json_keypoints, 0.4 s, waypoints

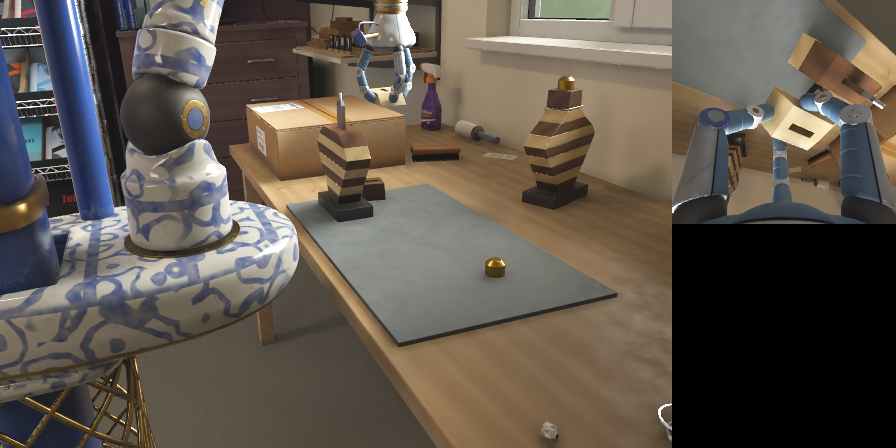R 485 235 262, 0 7 -100, 4 100 7, 41, tips 0 -21 142, 30 11 145, -30 10 145. Base. Camera 28 -791 431, 29 89 -36, 94 -33 -4
{"arm": {"points": [484.7, 226.3, 382.1, 483.4, 204.8, 260.3, 485.8, 265.1, 264.6], "thumb": [0.0, -21.0, 141.9], "index": [30.4, 10.6, 145.2], "middle": [-29.8, 10.4, 144.9]}, "base": [0.0, 0.0, 0.000]}

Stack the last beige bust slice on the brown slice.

{"arm": {"points": [458.7, 292.4, 418.7, 457.5, 279.2, 297.3, 458.2, 324.7, 300.9], "thumb": [0.0, -20.0, 141.6], "index": [9.3, 8.0, 138.2], "middle": [-8.8, 8.4, 137.9]}, "base": [0.0, -0.2, 0.000]}
